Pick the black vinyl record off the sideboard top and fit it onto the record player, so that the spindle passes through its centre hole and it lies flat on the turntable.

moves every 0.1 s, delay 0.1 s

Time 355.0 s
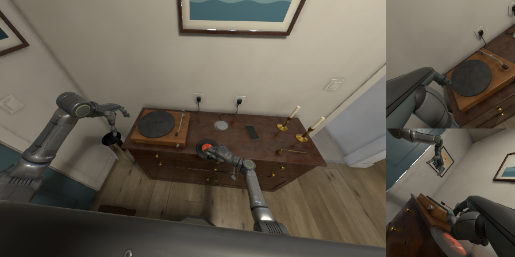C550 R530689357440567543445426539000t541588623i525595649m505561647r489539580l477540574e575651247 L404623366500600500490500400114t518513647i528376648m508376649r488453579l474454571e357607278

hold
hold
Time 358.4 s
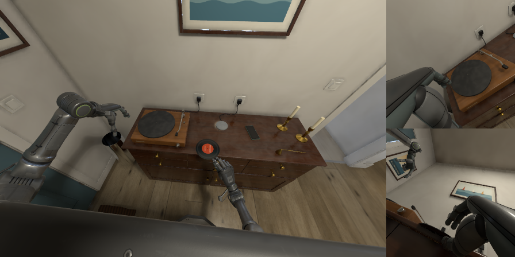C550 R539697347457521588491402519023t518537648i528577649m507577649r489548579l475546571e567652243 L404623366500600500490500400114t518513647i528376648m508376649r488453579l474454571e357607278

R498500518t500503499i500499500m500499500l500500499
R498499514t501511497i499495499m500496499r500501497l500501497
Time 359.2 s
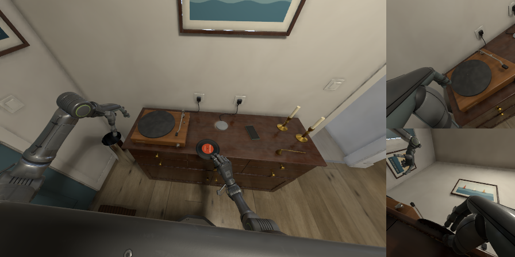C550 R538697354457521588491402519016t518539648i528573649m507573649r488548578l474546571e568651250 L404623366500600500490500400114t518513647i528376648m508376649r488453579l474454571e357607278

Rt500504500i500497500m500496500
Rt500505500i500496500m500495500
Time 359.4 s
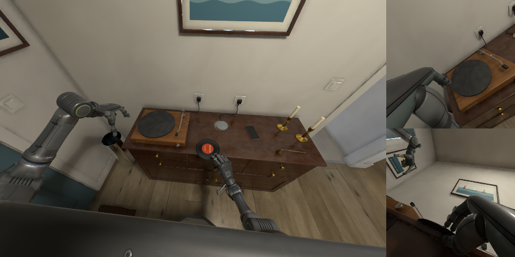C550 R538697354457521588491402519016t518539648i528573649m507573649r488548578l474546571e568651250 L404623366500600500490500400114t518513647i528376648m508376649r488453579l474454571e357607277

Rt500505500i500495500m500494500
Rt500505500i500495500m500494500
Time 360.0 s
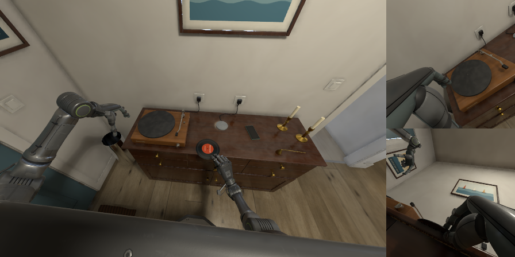C550 R538697354457521588491402519000t518547648i529565650m507565650r488548578l474546571e568651250 L404623366500600500490500400114t518513647i528376648m508376649r488453579l474454571e357607278

Rt501510496i498495497m499491497r500500497l501501497
Rt501515494i497492496m499490496
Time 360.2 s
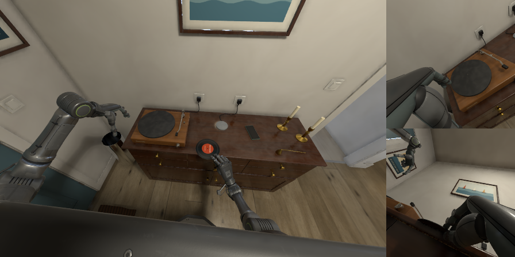C550 R538697354457521588491402519000t518548648i529565650m508565650r488548578l474546571e568651250 L404623366500600500490500400114t518513647i528376648m508376649r488453579l474454571e357607278

Rr500500496l501501497
Rr500500497l501501497
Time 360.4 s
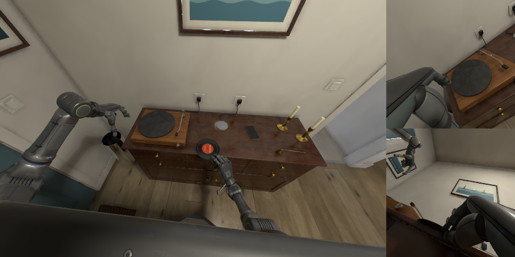C550 R538697354457521588491402519000t518548648i528564649m507564649r488548575l475547568e568651250 L404623366500600500490500400114t518513647i528376648m508376649r488453579l474454571e357607278

R501499499501500500500r500500497 L502499499501500500500t500498501i500504501m500502500
R501495499502500501500r500500497l500501497 L506501501504499500500t500495501i500508501m500505500
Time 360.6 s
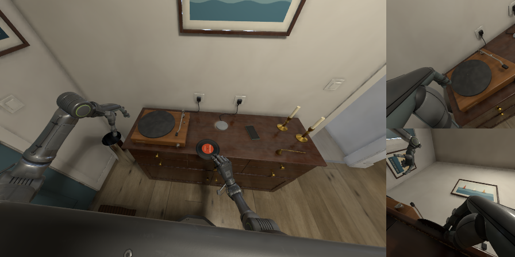C550 R538697354457521588491402519000t518548648i528564649m507564649r488548573l475548566e568651250 L404623366500600500490500400114t518513647i528376649m508376649r488453579l474454571e357607278

R501489499504500502500r500501497 L511503503508498499500t500492501i500510500m500508500
R500481499507500504500r500501497l500500497 L520506506514498497500t500490501i500510500m500510500
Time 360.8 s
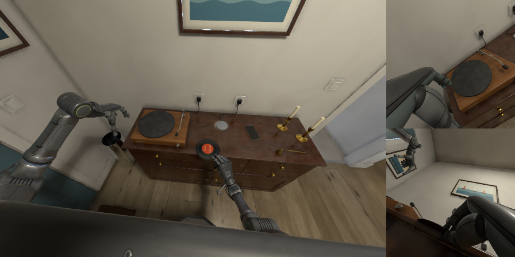C550 R538696354457519588491402517000t518548648i527564649m507563649r489548571l475548564e568651250 L405624367500600502491502400111t518510648i528383650m507379649r488453579l474454571e359609277

R499474498508499505500m500493496r500501497l500501497 L528508509519497495500t500491500i500509500m500510500
R498466495508498505500 L533510510522497493500t500494500i500509500m500510500
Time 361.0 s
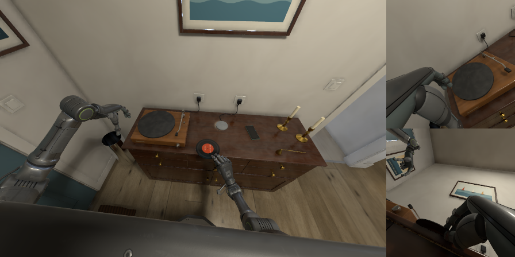C550 R538693354456515589493401513000t518548648i527564649m507563649r489549569l475548563e567651250 L408625368502599510492510401098t518503649i528390649m507386649r488453579l474454571e362615274

R498459491506496505500r499501498 L536510511524497492500i500510500m500510500
R497453493505495505500 L536510511524497491500t500498499i500510500m500511500
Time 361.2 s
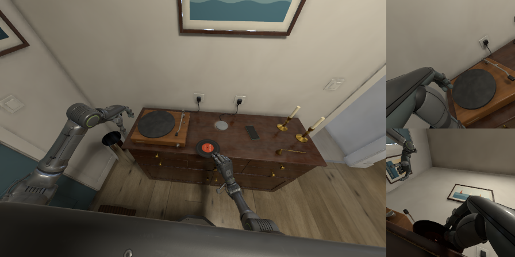C550 R537687353455510589496401509000t518549648i527564649m508563649r489549568l474549561e566652245 L414627371506597523495523403086t518498649i528396649m507393649r488453579l474454571e369623270

R497450498504494505500 L536509511524497491500t500494500i500511500m500511500
R496451510503494506500r500502499 L536510511524497491500t500491500i500511500m500511500
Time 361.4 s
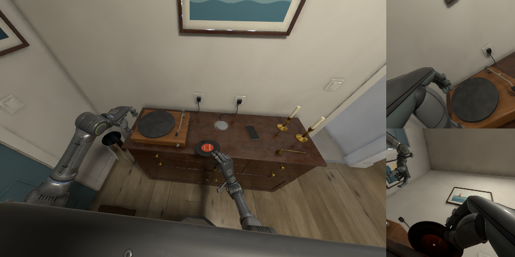C550 R537679353452507587498400507000t518549647i528564649m508563649r488550567l474549561e565652240 L420628374511593536498536407079t518498648i528403649m507400649r488453579l474454571e378632265

R496455521502494506500 L535511512524496491500t500490500i500511500m500510500
R495460532501494506500 L535512512523496491500t500490500i500510500m500510500
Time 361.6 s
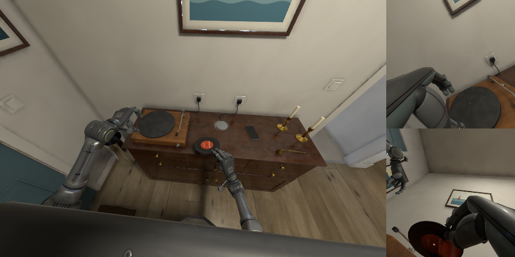C550 R536671355448505585501400506000t518549647i528564649m508563649r488551567l474549561e564652240 L426630377515587548501548412065t518491648i528410649m507407649r488453579l474454571e388640260

R495464538500494505500 L535512512523495491500t500490500i500506500m500510500
R495467541499494504500 L536512512524496491500t500489500i500506500
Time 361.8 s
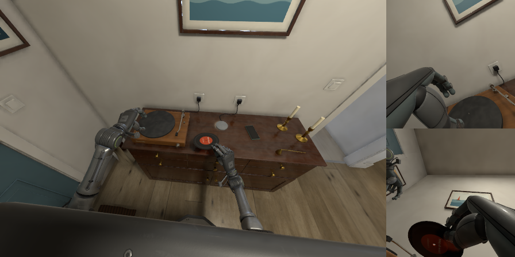C550 R534665360445503584504400506000t518549647i528564649m508563649r488551567l474549561e565652245 L432631380518579559506559419052t518485648i528417649m507414649r488453579l474454571e400646255

R496468543499494503500 L538513511524496491500t500489500m500505500
R498469543498494503500 L541512510524498492500t500489500i500503500m500504500
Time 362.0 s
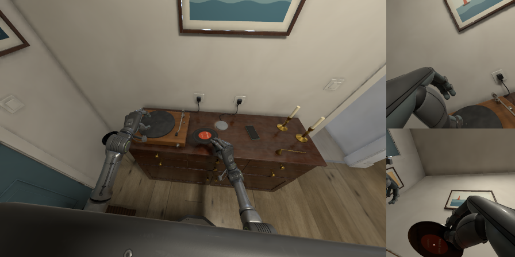C550 R533659367442502581506400507000t518549647i528564649m508563649r488551567l474549561e565651251 L437633382520569569512569428041t518478648i528420650m507418649r488453579l474454571e412650250

R499469542498494502500 L543512509524499492500t500499500m500501500
R499471539498494502500 L542510508522502493500t500493498i500505499m500505499r500499498l501500499
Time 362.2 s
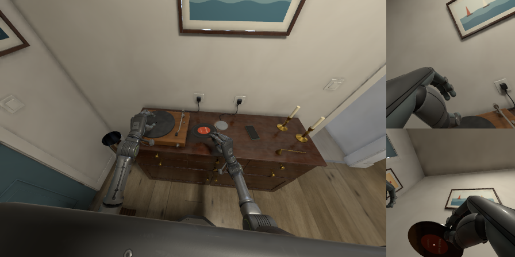C550 R532654374439502579507401508000t518549647i528564649m508563649r488551567l474549561e567649258 L444634385522558578516577438033t518472648i528421649m507421649r488453579l474454571e424652247

R499474536499495502500 L539509507520503493500t500498500i500501500m500501500r500499500l501500500
R497476535500495504500 L538507506518505494500t500498500
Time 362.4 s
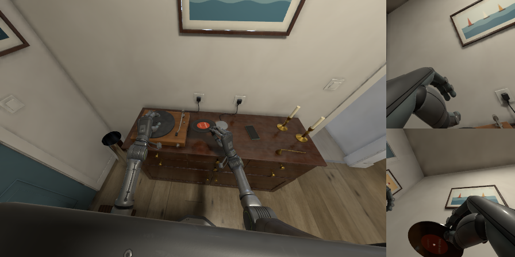C550 R532650381436502577508401509000t518549647i528564649m508563649r488551567l474549561e568647264 L451636387524547585518584449028t518470648i528424649m507423649r488452578l475454570e432653246

R496479537501495507500 L541507506519508494500t500492499i499503499m500503499r500500499l500499499
R495482536502495508500 L546506505519512494500t500498500i500499500m500499500r500501500l500499500
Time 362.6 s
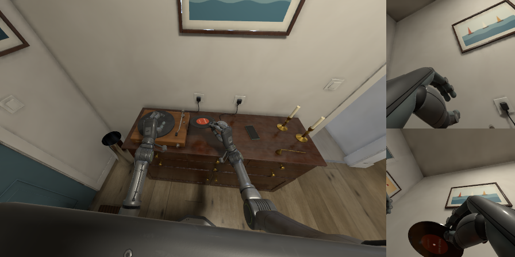C550 R531646387433500575510401509000t518549647i528564649m508563649r488551567l474549561e569644272 L458637388528537589520588457029t518469648i528423649m507422649r488452579l475454571e437653247

R496488529502497508500 L548507505519515495500t500499500
R497492519502499506500 L547506504518517496500r500500501l500501501
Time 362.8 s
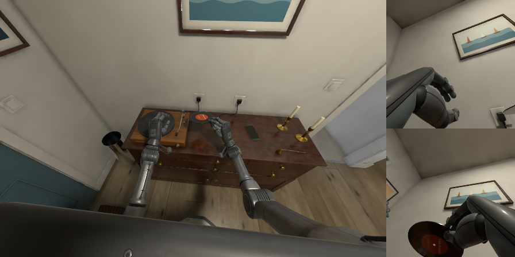C550 R530643393431496573515402509000t518549647i528564649m508563649r488551567l474549561e569639281 L466637389534525590521592466024t518465648i528424649m507423649r488452578l475453570e441653250

L545506503518519497500
R499497502 L543505502516520498500
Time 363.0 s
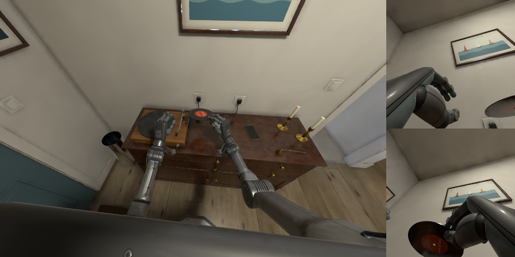C550 R530642396431493572519402508000t518549647i528564649m508563649r488551567l474549561e568637284 L474638389543515589520595474026t518466648i528422649m507422649r488453579l475454571e442652255

L541505503515521500500
L537504504513520502500
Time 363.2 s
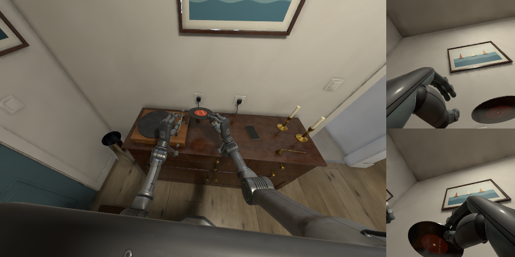C550 R530642397431492572519402507000t518549647i528564649m508563649r488551567l474549561e568637285 L482639390553506585518597482027t518466648i528422649m507422649r488452579l474454571e443651261

L531503504511517503500
L522502503508513503500
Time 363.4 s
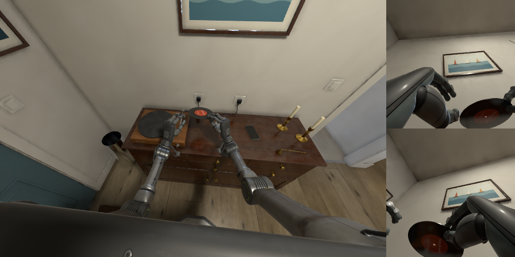C550 R530642397431492572519402508000t518549647i528564649m508563649r488551567l474549561e568637285 L489639390562500579516598488027t518466648i528422649m507422649r488452579l474454571e443649268

L512501501504508502500
R500498498
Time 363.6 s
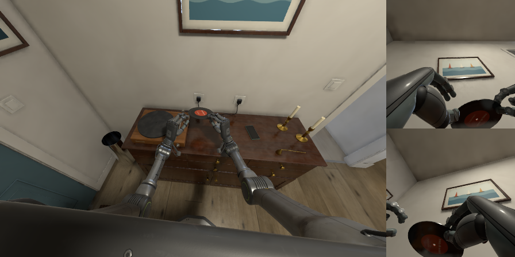C550 R530642397431492572519402508000t518549647i528564649m508563649r488551567l474549561e568637284 L493640390567498574513599491027t518466648i528422649m507422649r488452579l474454571e443648272

hold
hold
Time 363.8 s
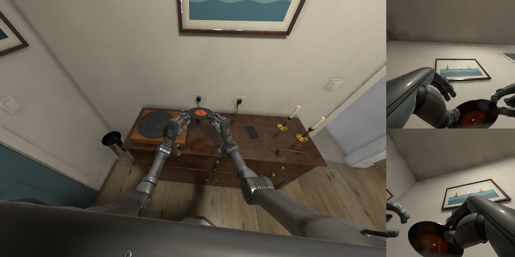C550 R530642397431492572519402508000t518549647i528564649m508563649r488551567l474549561e568637284 L494640390568497573513599491027t518466648i528422649m507422649r488452579l474454571e443648273

hold
L500499500
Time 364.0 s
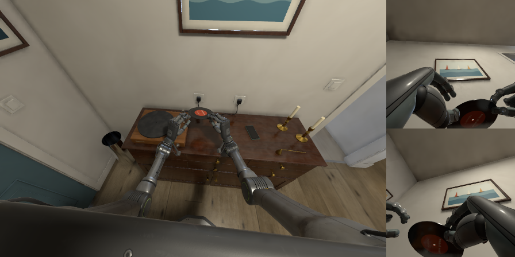C550 R530642397431492572519402508000t518549647i528564649m508563649r488551567l474549561e568637285 L494640391569498573513599491027t518466648i528422649m507422649r488452579l474454571e443648273

hold
R500498498 L500498499
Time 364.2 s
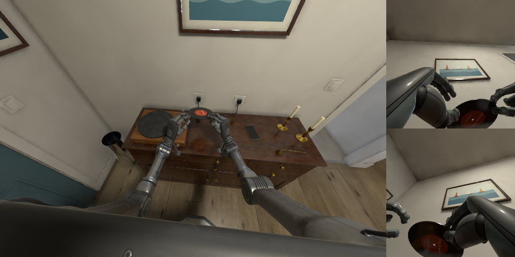C550 R530642397431492572519402508000t518549647i528564649m508563649r488551567l474549561e568637285 L494640391569498573513599491027t518466648i528422649m507422649r488452579l474454571e443648273

R500497498
hold
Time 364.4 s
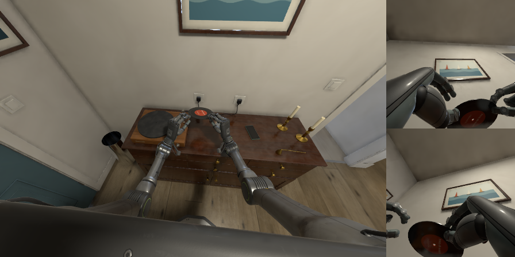C550 R530642397431492572519402508000t518549647i528564649m508563649r488551567l474549561e568637284 L494640391569498573512599491027t518466648i528422649m507422649r488452579l474454571e443648273

L500498499
R500498498
hold
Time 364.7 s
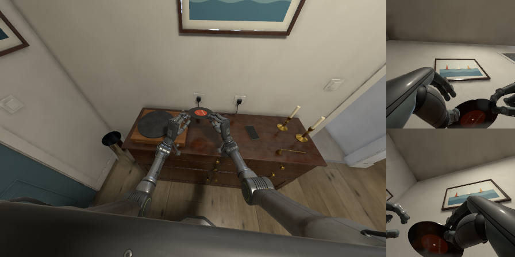C550 R530642396431492572519402508000t518549647i528564649m508563649r488551567l474549561e568637284 L494640391569498573513599491027t518466648i528422649m507422649r488452579l474454571e443648273

hold
L505498503i500501500m500501500
L511497507500500501500t500496500i500505500m500504500
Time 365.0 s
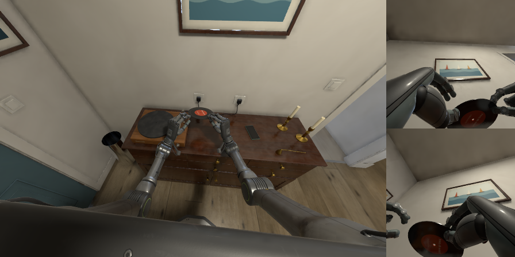C550 R530642396431492572519402508000t518549647i528564649m508563649r488551567l474549561e568637284 L494639391569498573513599491027t518466648i528422649m507422649r488452579l474454571e443648273

L515498511499500502500m500505500
L516499512t500496500i500504500m500505500
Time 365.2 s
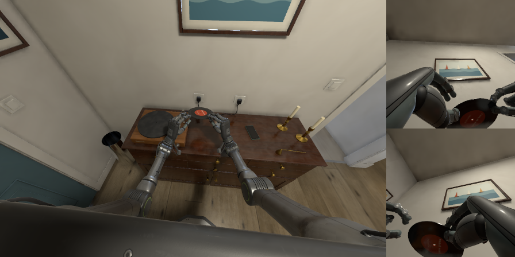C550 R530642396431492572519402508000t518549647i528564649m508563649r488551567l474549561e568637284 L496639392569498573512599491022t518464648i528425649m507424649r488452579l474454571e444647275

L514499510499500502500t499500500i500501500m501500500
L510500507t500494499i500504499m500503499r500500498l501499499
